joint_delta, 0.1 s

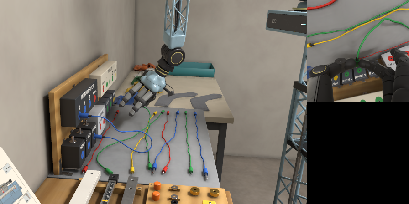R joints -3 68 -20 114 -17 -31 -31, 688 -185 86, 46 -17 -87, 63 76 18, 5, tips 0 -17 158, 30 95 176, 0 11 161, -30 94 176. Torso joints 839. Base. Camera 880 1143 529, -18 -94 -30, -98 18 4

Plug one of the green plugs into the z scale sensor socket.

R576499539502393422495495t500525482i500500500m500463470r500500500 B500500500
